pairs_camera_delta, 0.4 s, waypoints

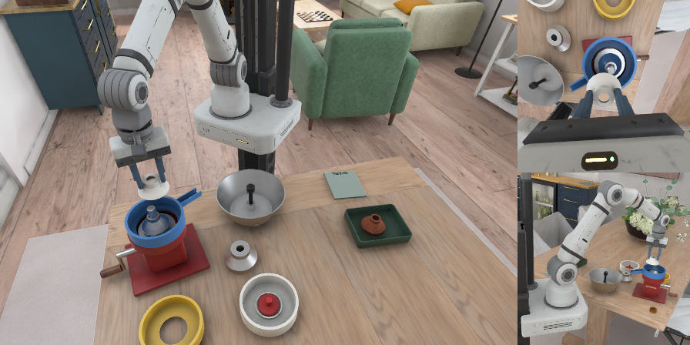R -248 16 736, 0 75 66, -90 29 -33, 40. Base. Camera 756, 0 -75 -66

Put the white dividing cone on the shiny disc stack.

position x=-3 y=+33 z=-23 rotation rx=+0.0 ry=+0.4 rz=+0.3 grip=-3 | base forward=+0 left=+0 turn_left=+0.0
